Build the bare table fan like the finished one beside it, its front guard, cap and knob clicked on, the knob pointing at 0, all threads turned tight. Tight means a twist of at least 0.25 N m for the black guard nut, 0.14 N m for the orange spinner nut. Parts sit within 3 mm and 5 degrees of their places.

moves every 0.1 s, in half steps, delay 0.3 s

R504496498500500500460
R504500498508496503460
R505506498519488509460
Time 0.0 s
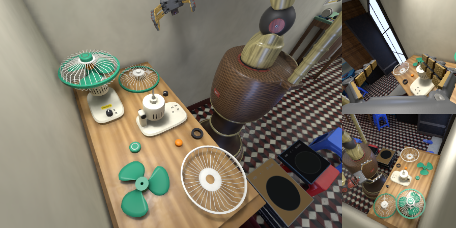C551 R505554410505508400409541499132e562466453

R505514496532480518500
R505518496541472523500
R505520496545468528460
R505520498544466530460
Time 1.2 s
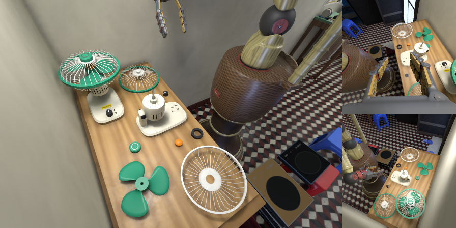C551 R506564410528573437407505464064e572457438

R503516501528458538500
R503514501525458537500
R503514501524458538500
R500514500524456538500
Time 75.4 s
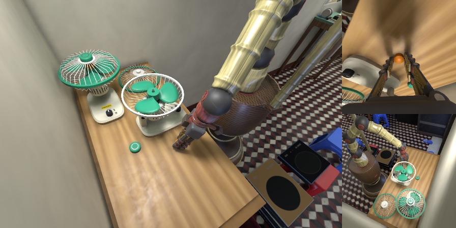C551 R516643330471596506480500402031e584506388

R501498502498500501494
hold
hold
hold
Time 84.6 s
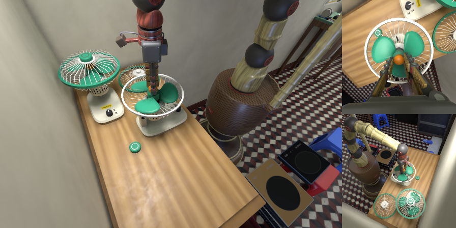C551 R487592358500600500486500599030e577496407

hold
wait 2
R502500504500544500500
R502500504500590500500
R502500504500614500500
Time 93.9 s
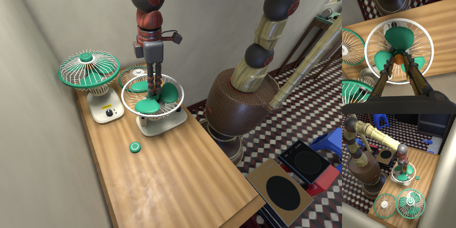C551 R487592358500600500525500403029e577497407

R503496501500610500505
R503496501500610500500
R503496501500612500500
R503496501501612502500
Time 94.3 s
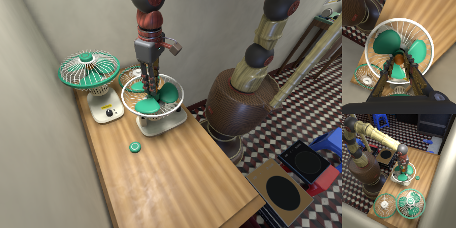C551 R487592358500600500450500413029e577497407

R503496501501612502500
R503496501501610502500
R501496502499610503500
R501496502499610503500
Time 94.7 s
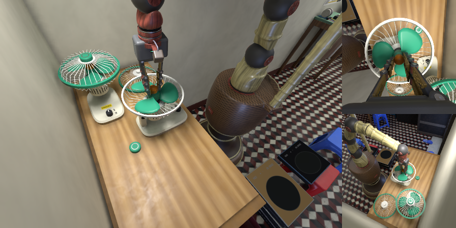C551 R487593358500600500404500473029e577497407

R501496502499604503500
R501496502501568502500
R501496502501530502500
hold
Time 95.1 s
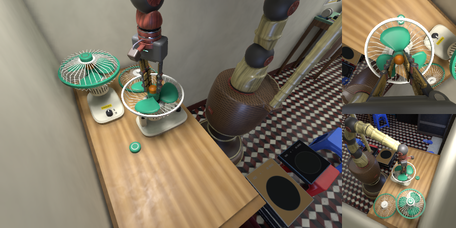C551 R487593358501600500412500548029e577497407

hold
R502496504501498502514
hold
hold
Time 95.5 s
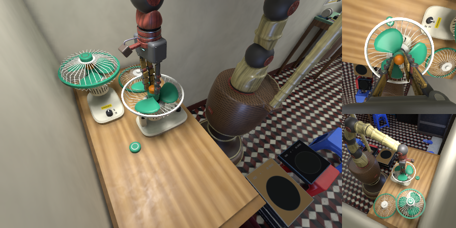C551 R487593358501600500431501573029e577497407

hold
hold
R503498501501492502500
R501498502500456500500
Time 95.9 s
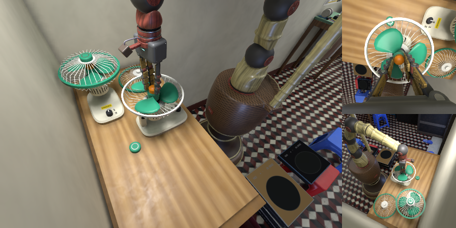C551 R487592358500600500431500572033e577497407

R501496502500416500500
R502496504499394498500
R503496503499390498500
R502496504499390498500
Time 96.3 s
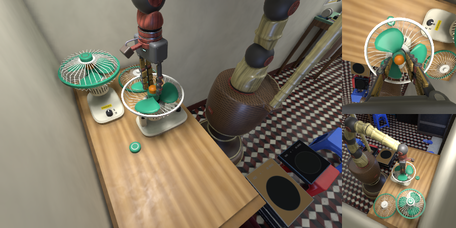C551 R487593357500600500423500564043e577497407

R502496504498390501500
R502496504498390501500
R502496504499388498500
R501496502499388498500
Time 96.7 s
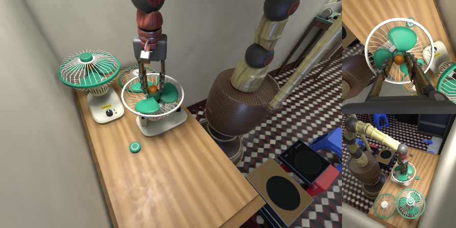C551 R487592357500600500400500494043e577497407

R501498502500390500500
R502498504500390500500
R503496503500390500500
R502496504499390498500
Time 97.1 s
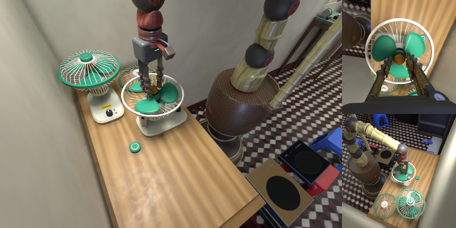C551 R487592358500600500433500426043e577497407

R501496502499388498500
R501496502500388500500
R501496502500390500500
R502498504500390500500
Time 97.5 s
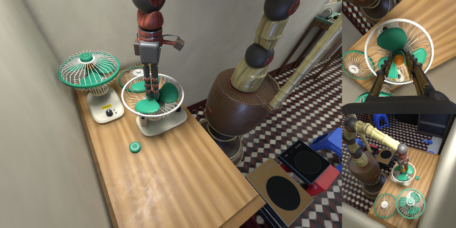C551 R488593358500600500504500400043e577497407

R502496504499390498500
R502498504499388498500
R501496502500388500500
R501498502500390500500
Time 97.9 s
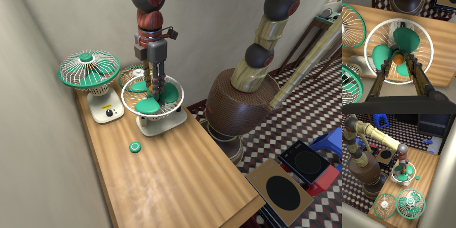C551 R487592357500600500573500432043e577497407

R503496503500390500500
R502496504499390498500
R502496504499390498500
R501496502499390498500
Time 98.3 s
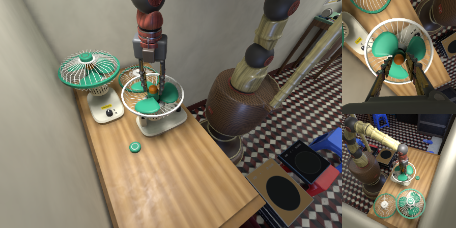C551 R487593357500600500600500503043e577497407

R501498502498396501483
R501496502498430501500
hold
R502496504
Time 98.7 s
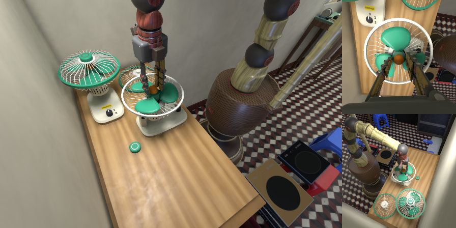C551 R487592358500600500570500572043e577497407

R502498504500500500500
hold
R503496503500500500493
hold
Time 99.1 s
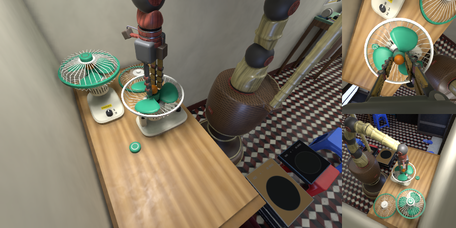C551 R487592358499600500545500590035e577497407

R503496503500508500500
R503496503500544500500
R503496503500582500500
R503496503500606500500
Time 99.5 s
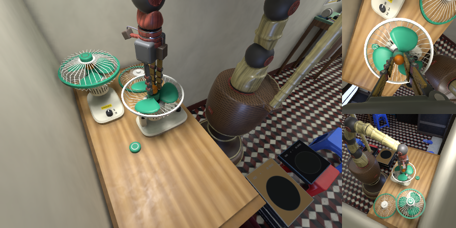C551 R487593358500600500544500590030e577497407

R503496503500612500500
R503496503500612500500
R503496503501612502500
R503496503501612502500
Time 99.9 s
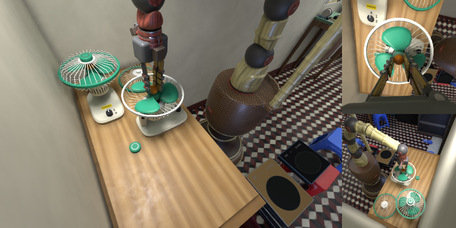C551 R487593358500600500580500560029e577497407

R503496503501612502500
R503496503500612500500
R503496503501612502500
R503496503501614502500
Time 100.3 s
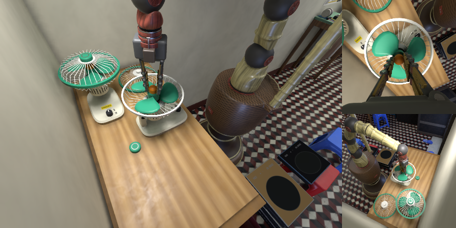C551 R487593358500600500599500486029e577497407

R503496503501614502500
R503496503501612502500
R503496503501612502500
R503496501501612502500e489498494
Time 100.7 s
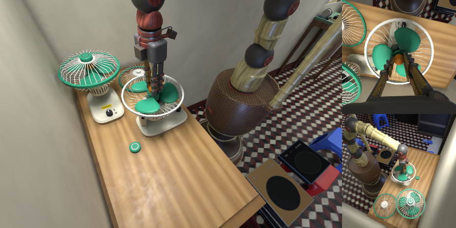C551 R487593358500600500561500421029e577497407

R503498501501612502500
R503498501501612502500
R503498501500612500500
R503498501500612500500
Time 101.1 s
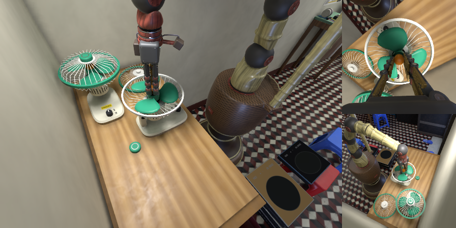C551 R487593358500600500488500401029e577496407

R503498501500612500500
R503498503500614500500
R502498504500614500500
R502498504500612500500
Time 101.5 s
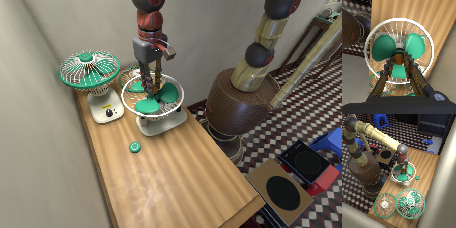C551 R487593358499600500422499438029e577496407

R503498503500612500500
R503498501503612501500
R503498501503604501500
R503498503500568500500
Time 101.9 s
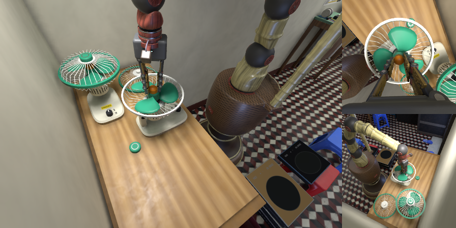C551 R487593358500600500401500511029e577496407

hold
hold
R503496503500500500500
hold
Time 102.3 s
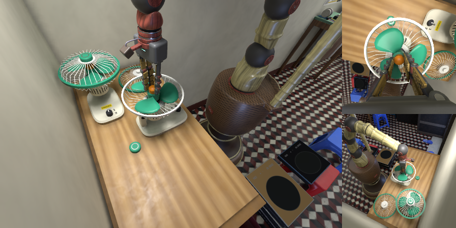C551 R487593358500600500429500571029e577496407

hold
R503496503500498500514
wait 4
R502498504500492500500
R499498503500456500500
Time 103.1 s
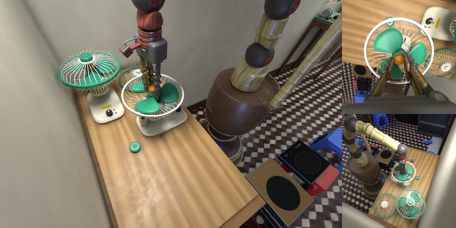C551 R487593358500600500431500572029e577496407

R499498503500416500500
R501496502499394498500
R503496503499390498500
R502496504500388500500
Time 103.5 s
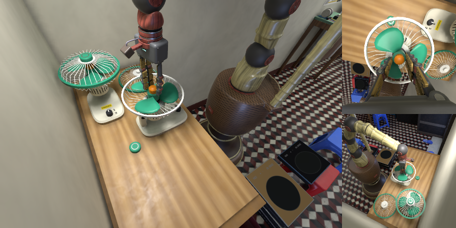C551 R488593358500600500423500564043e577496407

R502496504500388500500
R501496502499390498500
R501496502499390498500
R502498504499390498500
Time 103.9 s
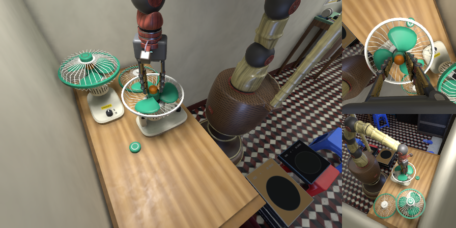C551 R487593358500600500400500494043e577496407

R502496504500388500500
R502496504500388500500
R501496502499390498500
R502498504499390498500
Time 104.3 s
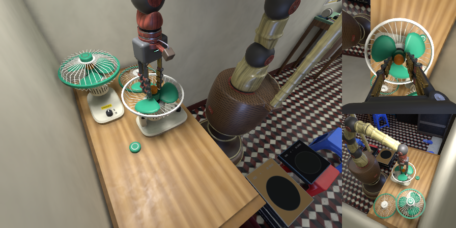C551 R487593358500600500433500426043e577496407

R501498502499390498500
R503496503500390500500
R503496501500390500500
R502496504499388498500
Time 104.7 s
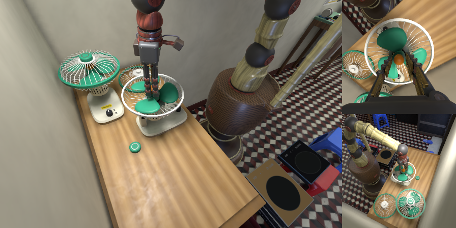C551 R487593358500600500505500400043e577496407

R502498504499388498500
R500498504497390499500
R501496502498390501500
R501496502500390500500
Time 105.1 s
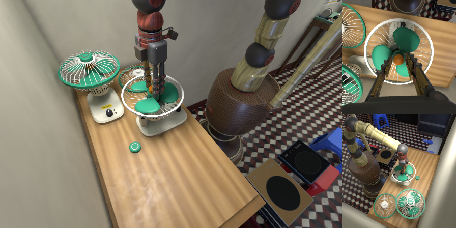C551 R488593357500600500573500432043e577496407

R503496501500388500500
R502498504499388498500
R502496504499390498500
R502496504500390500500
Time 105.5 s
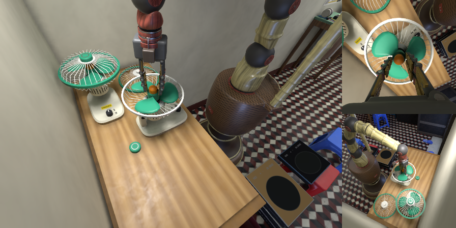C551 R487593358500600500600500503043e577496407

R503496501500396500483
R503496503500432500500
R501496502500472500500
hold
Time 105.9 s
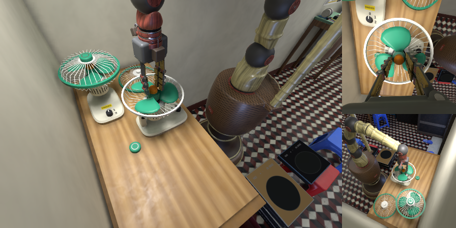C551 R487593358500600500569500572043e577496407

hold
hold
hold
R502498504498500501493
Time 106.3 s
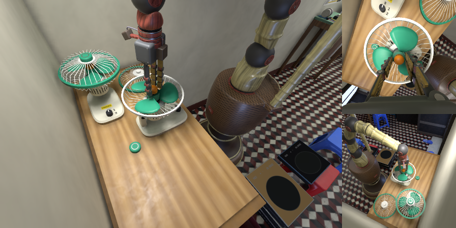C551 R487593357500600501544500590039e577496407

R502498504498506501500
R502498504500542500500
R502498504500582500500
R502498504500606500500
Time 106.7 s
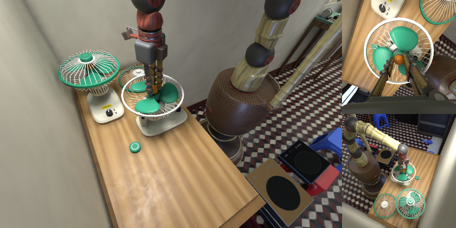C551 R487593357499600500544500590030e577496407

R502498504500612500500
R503498503500612500500
R503498503500610500500
R503498503500610500500
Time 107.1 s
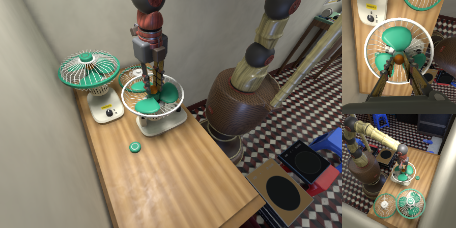C551 R487593357500600500580500560029e577496407

R503498503501612502500
R503498503501612502500
R503498503500610500500
R503498503500610500500
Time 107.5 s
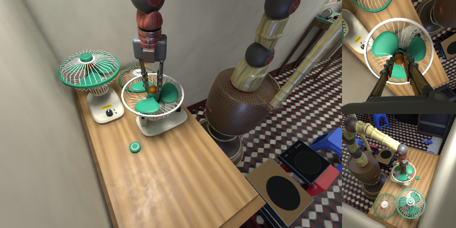C551 R487593358500600500599500486029e577496407

R503498503500612500500
R503498503500612500500
R503498503500612500500
R503498501500610500500
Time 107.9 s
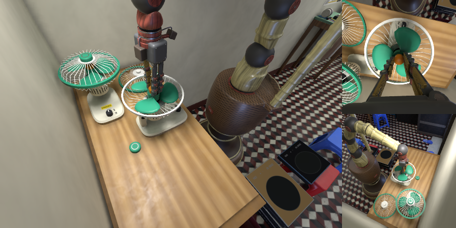C551 R487593358500600500561500421029e577496407

R503498501501610502500
R503498501501612502500
R503498501501612502500
R503498501500610500500
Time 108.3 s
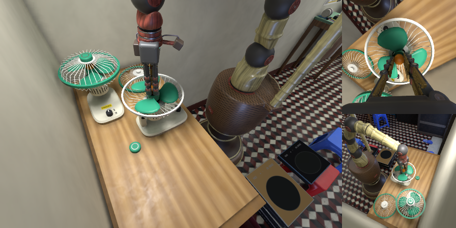C551 R487593358500600500488500401029e577496407

R503498501500610500500
R503498501498612501500
R503498501499612503500
R503498501501612502500
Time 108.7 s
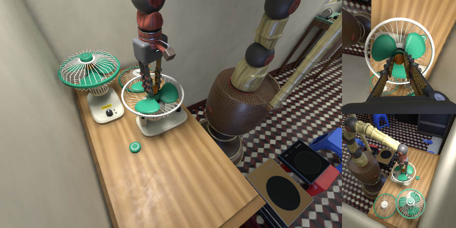C551 R487593358500600500422500438029e577496407

R501498502501610502500
R501498502501610502500
R501498502501604502500
R501498502501568502500
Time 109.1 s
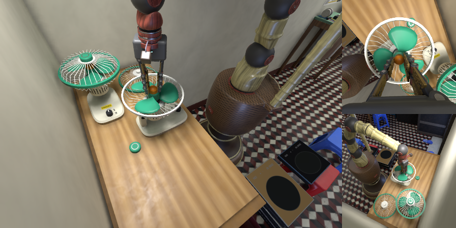C551 R487593358500600500401500511029e577496407

R501498502501528502500
hold
hold
R501498502501500502514
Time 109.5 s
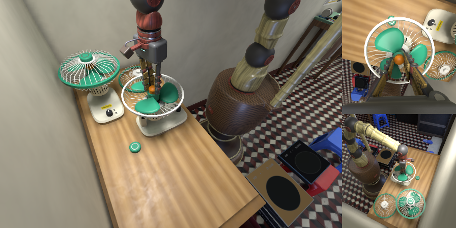C551 R487593358501600500429501570029e576496407

hold
R501498502501498502500
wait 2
R502496504501494502500
R502494505501458502500
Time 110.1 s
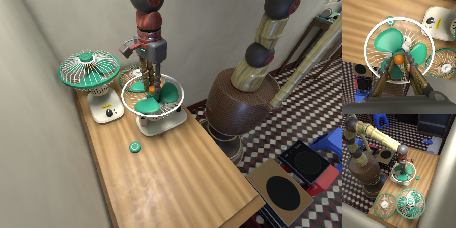C551 R487593358501600500430501571030e576496407

R503496503500418500500
R503496503499394498500
R501498502499390498500
R500496504500390500500
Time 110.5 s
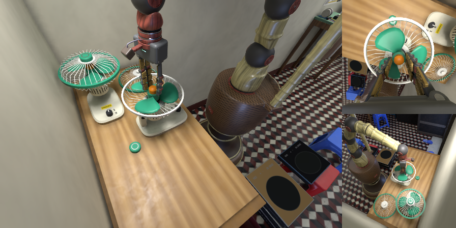C551 R487593358500600500418499557043e577496407

R502496504500390500500
R503496503499388498500
R501498502499388498500
R501498502499390498500
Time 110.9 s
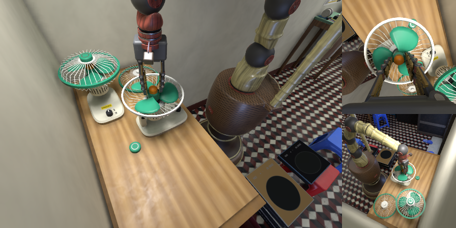C551 R487593358500600501401500484043e577496407

R502496504499390498500
R502496504499390498500
R502496504498390501500
R501496502498390501500
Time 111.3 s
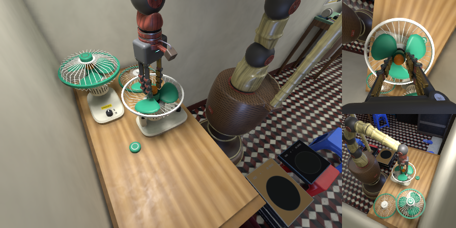C551 R487593357500600500441500419043e577496407

R502496504500390500500
R501496502499390498500
R501498502499390498500
R501498502500390500500
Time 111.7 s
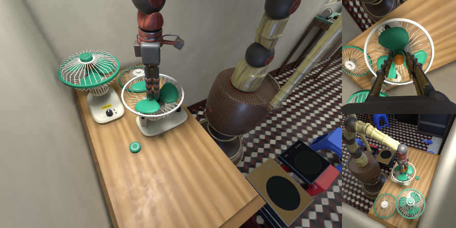C551 R487593358499600500514500401043e577496407

R502498504500388500500
R503496503500388500500
R502496504499390498500
R502496504499390498500
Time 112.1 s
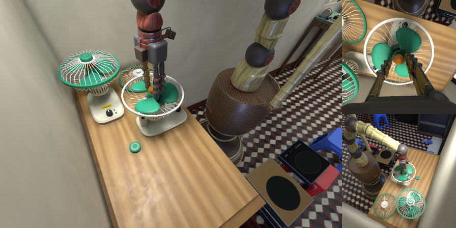C551 R487593357500600500579500439043e577496407

R501496502500390500500
R501496502500390500500
R503496503500390500500
R502498504499390498500
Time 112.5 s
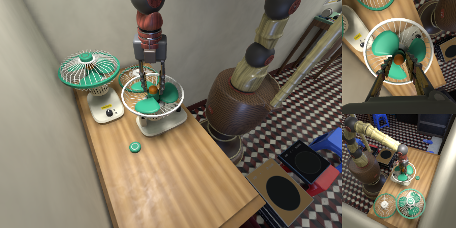C551 R487593358500600500599500512043e577496407

R502498504499396498483
R501496502500432500500
R501496502498472501500
hold
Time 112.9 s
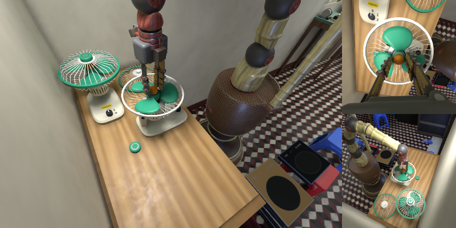C551 R487593358500600500563500578043e577496407

hold
R502496504500500500500
R502496504500500500494
hold
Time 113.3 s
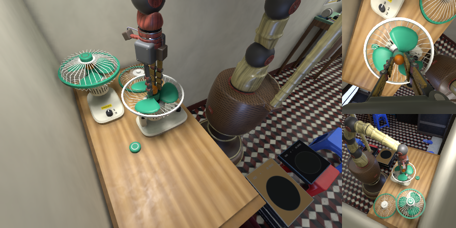C551 R487593358500600500545500589030e577496407

R502496504500506500500
R502496504500542500500
R502496504500582500500
R502496504501606502500
